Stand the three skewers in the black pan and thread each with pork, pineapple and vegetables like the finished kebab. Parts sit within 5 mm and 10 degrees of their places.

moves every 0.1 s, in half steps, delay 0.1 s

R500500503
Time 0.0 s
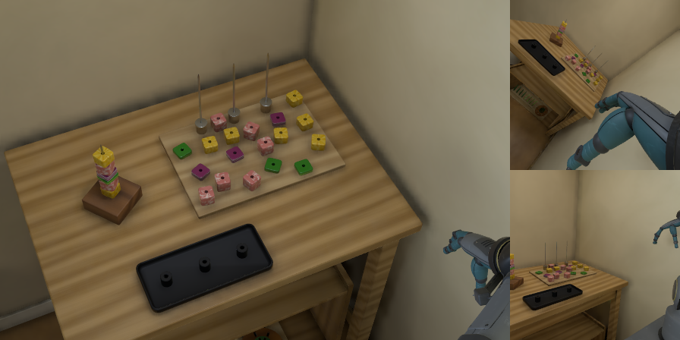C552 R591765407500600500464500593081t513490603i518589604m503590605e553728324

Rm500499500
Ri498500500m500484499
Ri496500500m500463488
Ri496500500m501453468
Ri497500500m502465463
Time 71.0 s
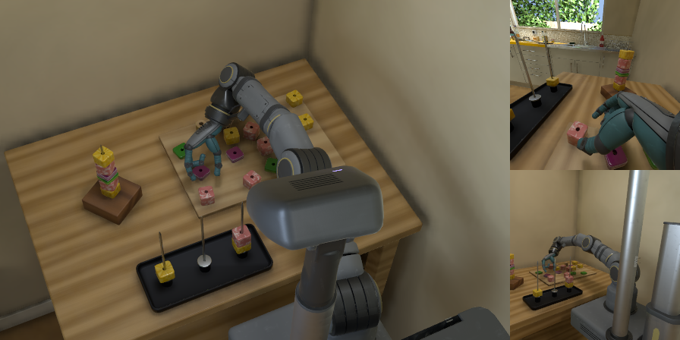C552 R478824501517576438404500473026t512513605i512566605m505537562e528780469

hold
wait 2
R502498499
hold
hold
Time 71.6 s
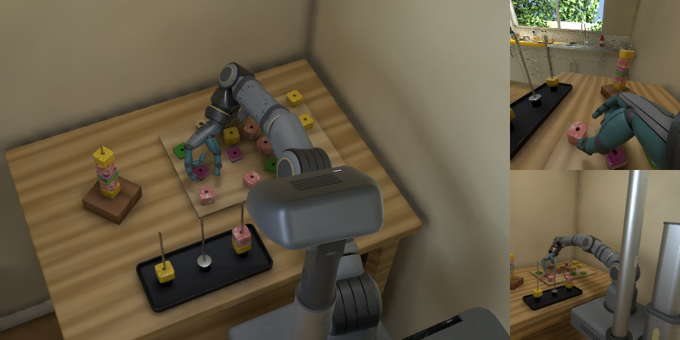C552 R478823501517576438404500473026t512513605i512566605m505537562e528780469

hold
R501506489
R502514477
R504528468
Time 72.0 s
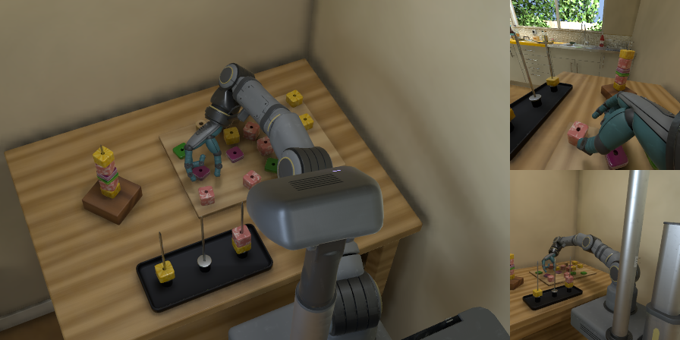C552 R478824500517576438404500473026t512513605i512566605m505537562e529779469

R504538465
R503542473500502500500
R503540485
R502528493
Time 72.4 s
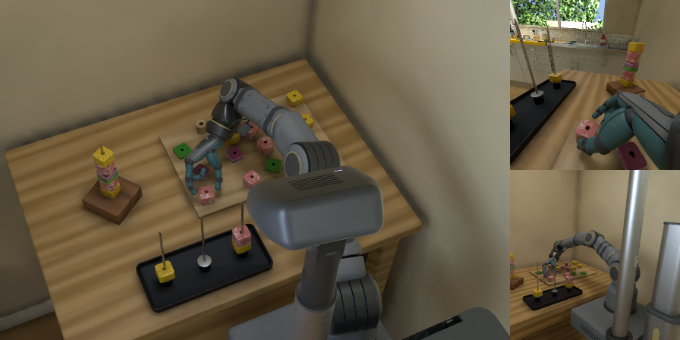C552 R478830495517576438404500474026t512513605i512566605m505537562e531773468

hold
hold
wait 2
Rt500503500i500497500
Rt500506500i500495500
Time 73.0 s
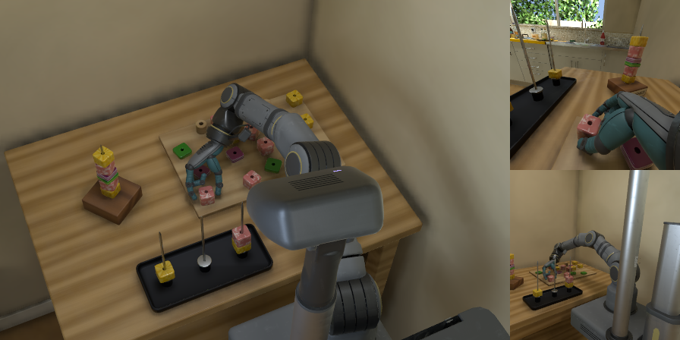C552 R478833494516576438403500474026t512513605i512566605m505537562e532773468

Ri500495500
Rt500505500i500495500
Rt500505500i500495500
Rt501500500i500499500
Rt501504499i501495499m500500499
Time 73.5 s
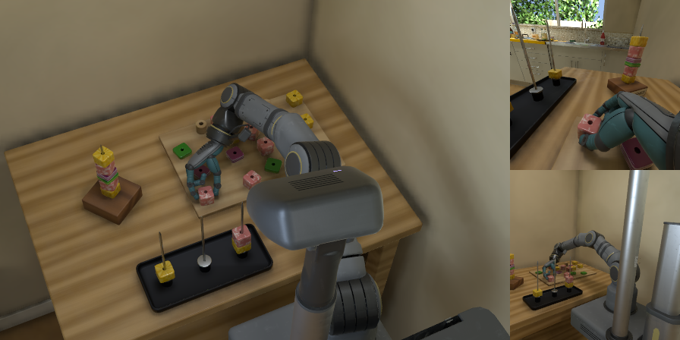C552 R478833494516576438403500474018t512518605i512561606m505537562e532773468

Rt501508498i501491498m500500497
R501496502i501492498
R501476502t500509498i501491498m500500497
R500450497m500500497
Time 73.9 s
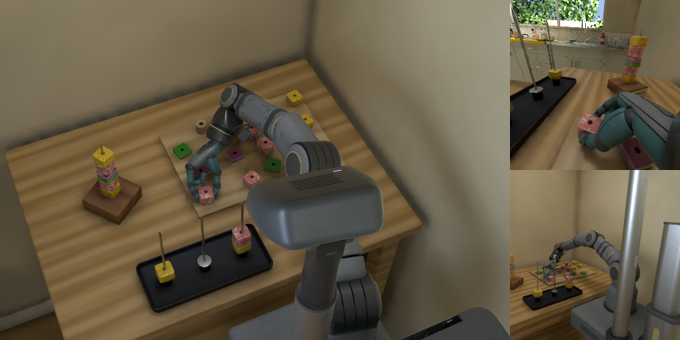C552 R478833494517576438403500474016t513519604i513559605m505537560e532773468

R493414482
R487388461500498500500m500500497
R475376431500494500500
R467376407500490500500
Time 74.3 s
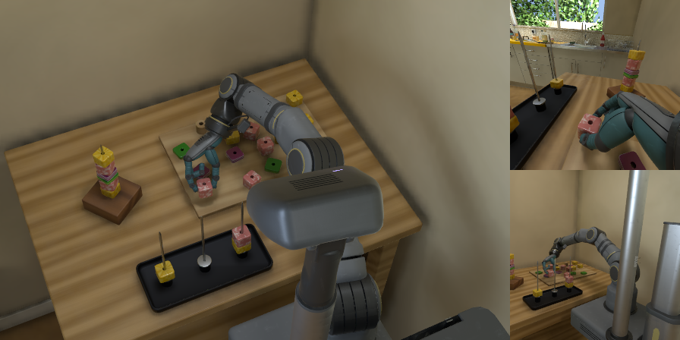C552 R477821492517577438403500474016t512520604i513559605m505537557e533767465

R462380391500488500500m500500498
R459382385500486500500
R458384383500486500500
R458388380500486500500m500501498
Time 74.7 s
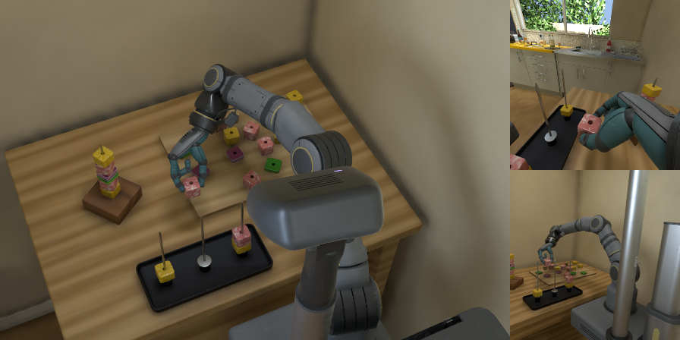C552 R472802476520577439405500468016t512520604i513559605m505537554e533752455

R454404373497486500500
R453424369497486500500
R457452379
R465476398500494500500
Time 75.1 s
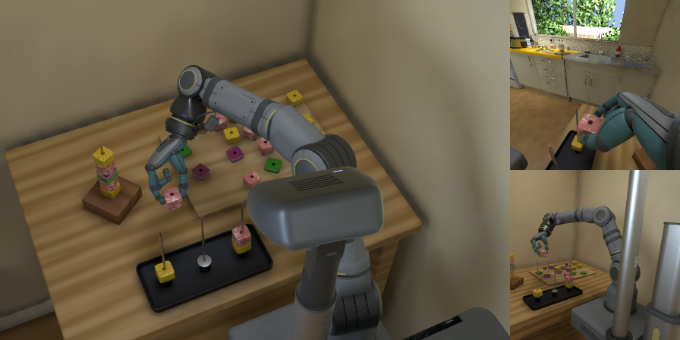C552 R464785456525577441408500461016t512520604i513559605m505538552e533743443

R479492436
R491498468
hold
hold
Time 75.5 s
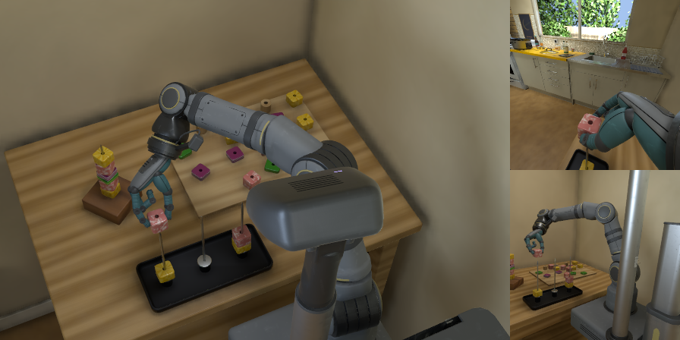C552 R460782442527577442409500458016t512520604i513559605m505538552e533739437

hold
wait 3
R501500504
hold
hold
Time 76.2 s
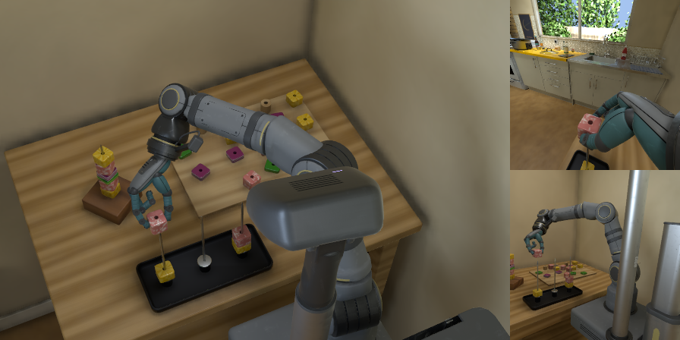C552 R460782442527577442409500458016t512520604i513559605m505538552e533739437

hold
hold
R503512500
R503524497
R503532497
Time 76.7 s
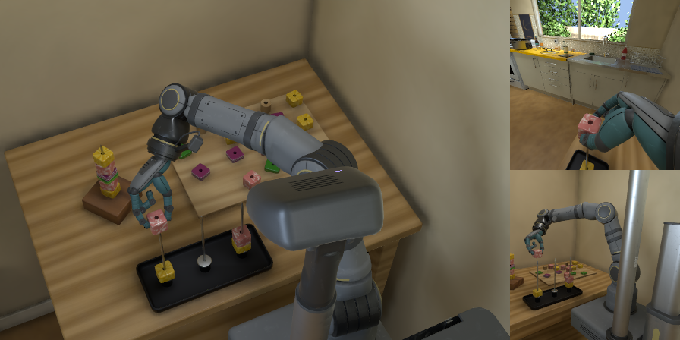C552 R460783442527577442409500458016t512520604i513559605m505538552e533739437

R503532500
R501534502
R501540502
R501558502
